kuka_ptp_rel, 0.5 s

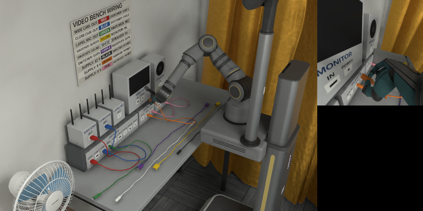R joints 17 49 60 115 83 -87 12, 490 110 154, 62 2 -79, 4 -100 0, 2, tips 15 28 91, 16 47 92, 5 38 53. Torso joints 591. Base. Camera -453 1535 1174, 46 -72 -52, -84 -54 0

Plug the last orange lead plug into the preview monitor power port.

PTP_REL {A1 -1.38, A2 1.64, A3 -1.63, A4 -4.39, A5 -0.56, A6 0.43, A7 -2.18}
GRIP(0.0)
SET_thumb({thumb_x -1.0, thumb_y -4.0, thumb_z 2.0})
SET_index({index_x -1.3, index_y 4.0, index_z 2.5})
